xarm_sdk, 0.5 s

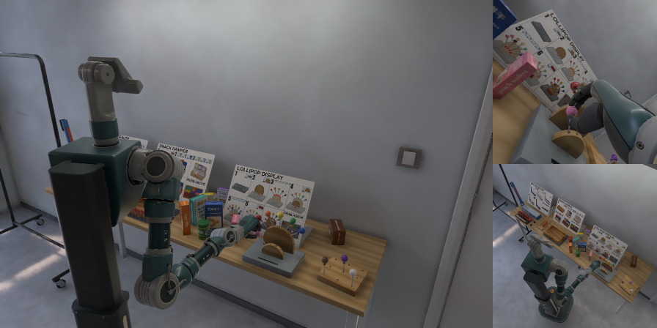R 384 -397 117, 50 -44 -74, 77 -17 62, 17, tips 15 32 124, 23 63 125, 7 64 125, -10 43 56, -22 42 51. Base. Camera -787 -572 884, 92 17 -36, 18 -98 1
arm.set_servo_cartesian([384.0, -397.0, 117.1, 140.3, 14.6, 65.8])
arm.set_gripper_position(148)
arm.move_thumb(15.0, 31.8, 123.8)
arm.move_index(23.4, 63.3, 124.9)
arm.move_middle(6.6, 63.6, 124.9)
arm.move_ring(-9.8, 43.2, 55.7)
arm.move_little(-22.1, 42.2, 50.8)
base.move(0.0, 0.0, 0.0)

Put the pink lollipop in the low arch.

arm.set_servo_cartesian([383.6, -397.2, 117.0, 140.6, 14.5, 65.7])
arm.set_gripper_position(194)
arm.move_thumb(15.4, 28.6, 123.9)
arm.move_index(23.7, 65.2, 125.0)
arm.move_middle(6.8, 66.4, 125.2)
arm.move_ring(-10.3, 42.8, 55.8)
arm.move_little(-21.6, 41.8, 51.1)
base.move(0.2, 0.1, 0.0)
